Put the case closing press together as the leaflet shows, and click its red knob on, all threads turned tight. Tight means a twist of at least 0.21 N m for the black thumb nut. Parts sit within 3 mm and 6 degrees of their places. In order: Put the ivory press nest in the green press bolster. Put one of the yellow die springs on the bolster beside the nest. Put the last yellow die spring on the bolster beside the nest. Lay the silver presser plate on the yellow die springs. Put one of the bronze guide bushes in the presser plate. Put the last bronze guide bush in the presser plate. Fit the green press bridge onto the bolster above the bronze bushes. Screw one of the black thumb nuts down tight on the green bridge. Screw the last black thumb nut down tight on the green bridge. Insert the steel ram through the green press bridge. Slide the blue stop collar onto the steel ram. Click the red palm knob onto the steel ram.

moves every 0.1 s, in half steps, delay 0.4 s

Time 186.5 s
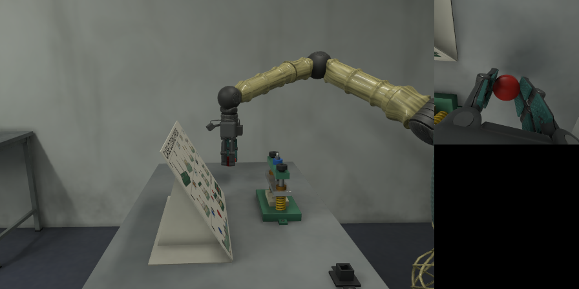C514 R513590562499600500519500598044e611506627

R550448424500486498500
R550450422500486498500
R551452420498486498500
R553454421498486500500
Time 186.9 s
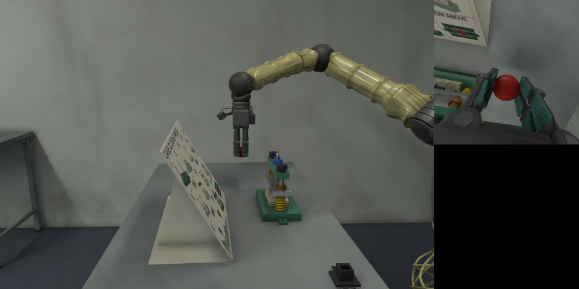C514 R525576544499600500507500600044e613497624

R553456421500486500500e493470472
R553460419500486498500
R553468419498486498500
R550480422498486500500
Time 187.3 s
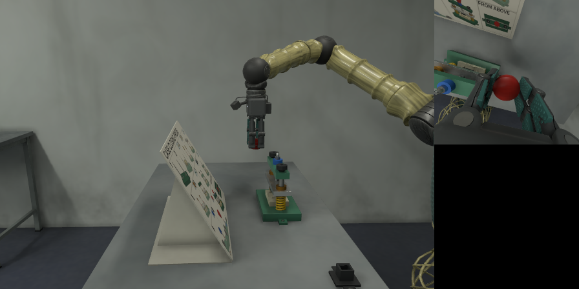C514 R535567530499600500498500600044e613491619

R544494431498488500500
R530510453498492498500
R515522474498494498500
R506516491
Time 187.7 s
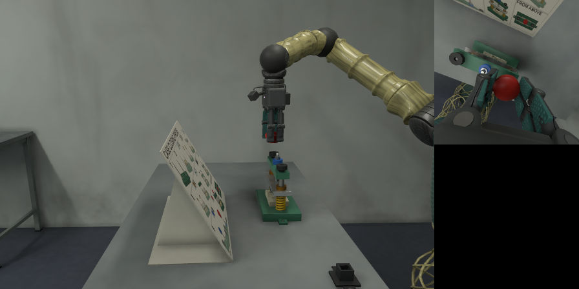C514 R546558513499600501487499599044e611484612

R500506498500500500500
hold
hold
hold
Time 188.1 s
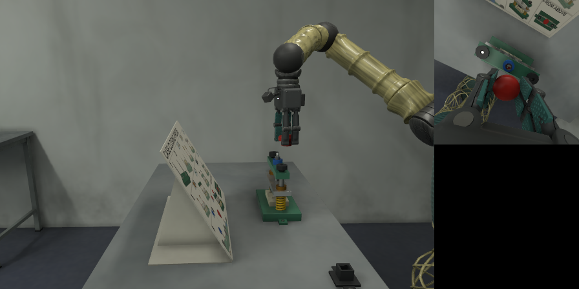C514 R553560502500600500480500598044e608481607

hold
hold
R500500500
hold
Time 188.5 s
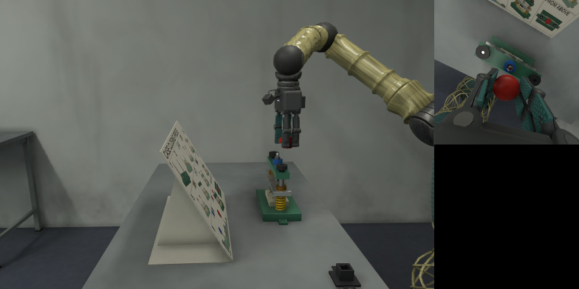C514 R553560502500600500480500598044e608480606

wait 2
R481502494
R461506490
R465514491
R480518496
R492514498
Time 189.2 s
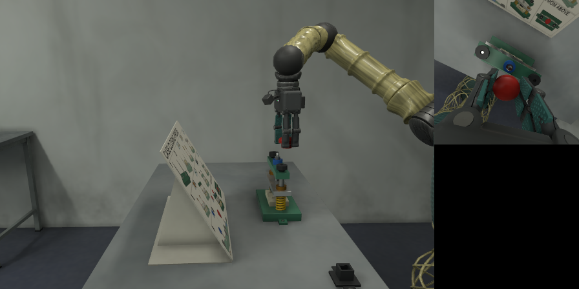C514 R553560502500600500480500598044e608480607

R498510500
R500508498
R500508500
R500506500
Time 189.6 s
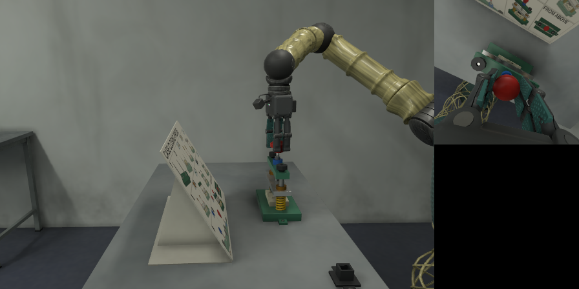C514 R546564501500600500480500598044e604481603

hold
hold
hold
R500504498
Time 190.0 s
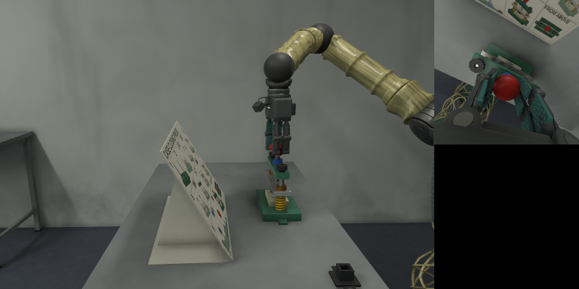C514 R546565501500600500480500598044e603482603

R500510498
R502512500
R502512500
R500518500
R498522500
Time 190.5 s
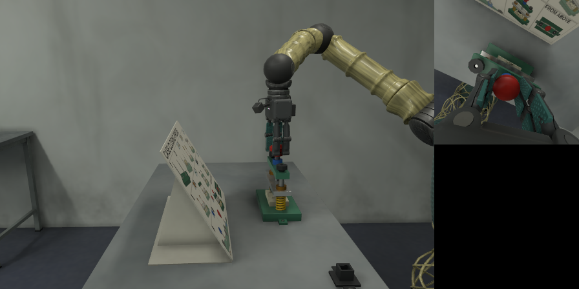C514 R546567501500600500480500598044e603482603

R498526500
R500530500
R500534500
hold
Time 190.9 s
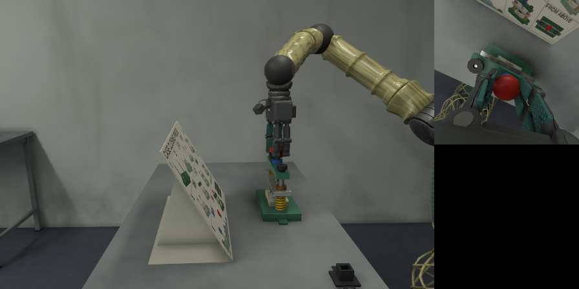C514 R546567501499600500480500598044e603482603

R498536502
hold
hold
R498522500
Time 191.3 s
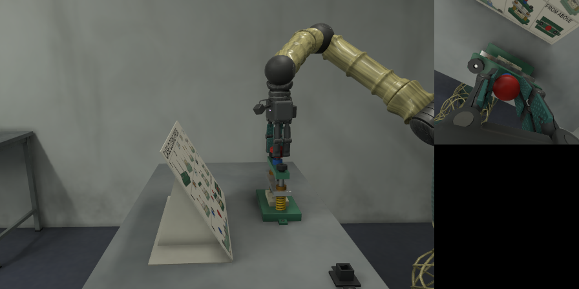C514 R547567500499600501480499598044e603482603

R498508500
R500500500
R500492500
R500486500
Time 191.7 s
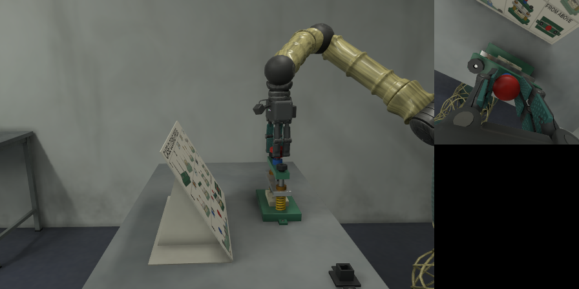C514 R546567500499600500480499598044e603482603

R500484498
hold
hold
hold
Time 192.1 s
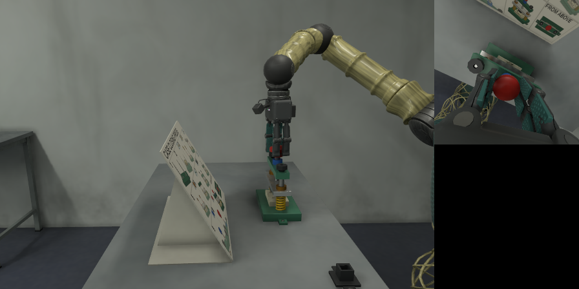C514 R546566501500600500480500598044e603482603

R500506500
R500512500
R500512500
R500506500
R500504498
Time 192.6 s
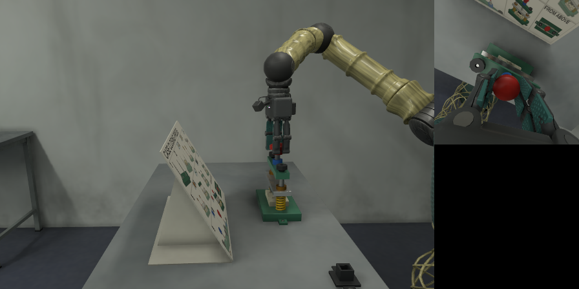C514 R546565500500600500480500598044e604481603

hold
hold
R500502500498500500521
hold
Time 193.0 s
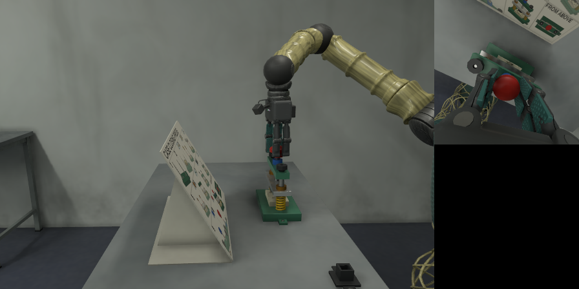C514 R546567501500600500480500598044e603482603

hold
R500500498
R500488498
R500466498
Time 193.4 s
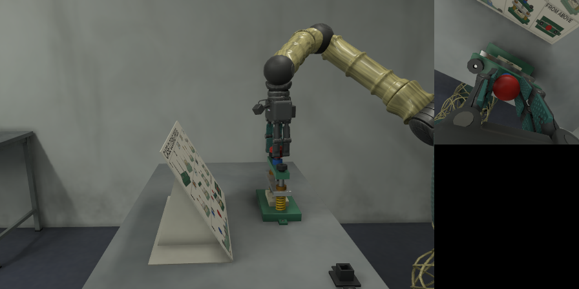C514 R546567501500600500480500598058e603482603

R502450500500500502500
R506446501501500506500e519490508
R516446503500500512500e531488518
R531444506496500520500
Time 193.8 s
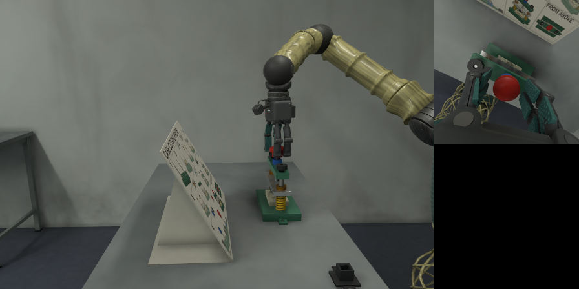C514 R546567501500600500480500598066e603482603

R549440508495500527500
R561444510494500531500
R557458511495500527500
R543472509496500518500
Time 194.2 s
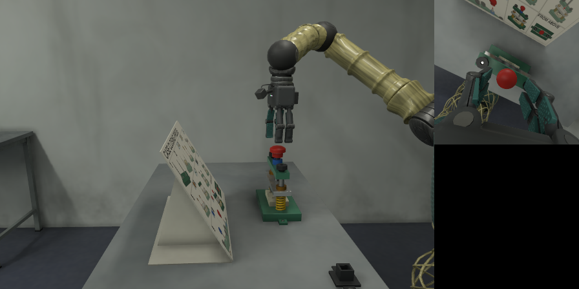C514 R548554501493600499480500598066e611478608

R526486503498500510500
R510496500
hold
hold
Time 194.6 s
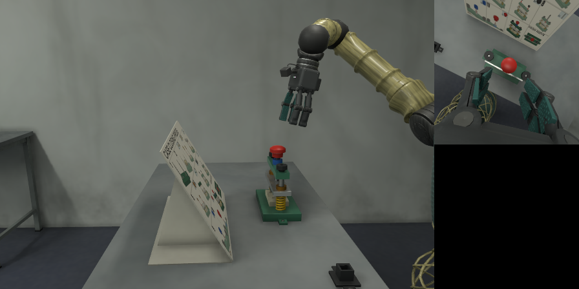C514 R559544503474596495480500598066e623477616

hold
hold
hold
hold
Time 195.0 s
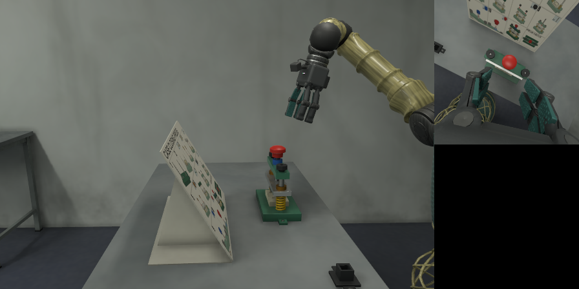C514 R563542504469595494480500598066e627478618

hold
hold
hold
hold
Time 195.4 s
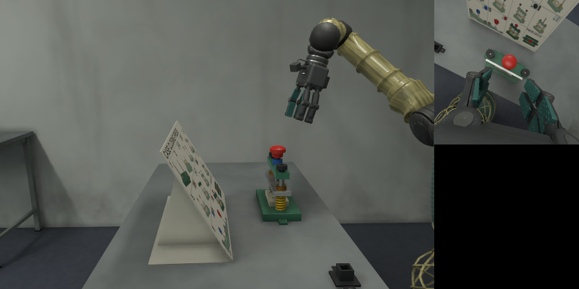C514 R563542504470595494480500598066e626478618

hold
hold
hold
hold
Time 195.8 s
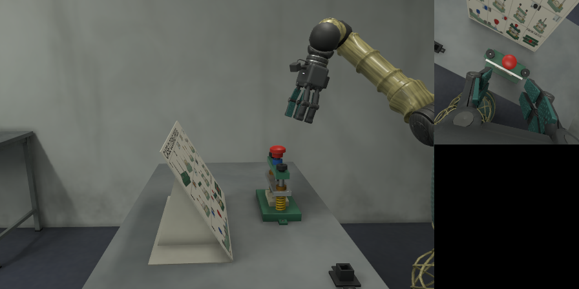C514 R563542504470595494480500598066e626478618

done
